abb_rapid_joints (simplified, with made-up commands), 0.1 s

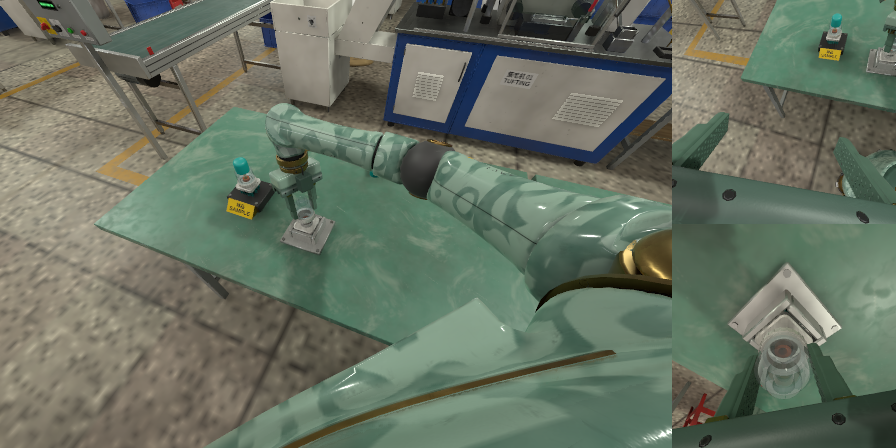R joints 70 16 -67 62 113 -124 -109, 528 -132 94, -23 1 -97, 22 -97 -6, 48. L joints -13 77 67 141 -116 111 -37, 341 354 428, 65 -21 -73, -59 -74 -32, 110. Torso joints 356. Base. Head -26 54. Camera 126 -31 583, 53 -25 -81, -43 -90 0
T_ROB_R: MoveAbsJ [69.9,16.0,-67.4,61.6,113.3,-123.9,-108.9], v10, fine, tool0;
T_ROB_R: g_MoveTo 48.3;
T_ROB_L: MoveAbsJ [-13.2,76.7,67.2,140.6,-116.5,111.0,-37.3], v10, fine, tool0;
T_ROB_L: g_MoveTo 110.0;
Set_torso [355.7];
Set_base [0.0,0.0,0.0];
Set_head [-25.5,53.8];

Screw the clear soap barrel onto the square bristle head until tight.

T_ROB_R: MoveAbsJ [69.4,15.8,-67.3,61.4,112.6,-123.4,-109.3], v30, fine, tool0;
T_ROB_R: g_MoveTo 43.4;
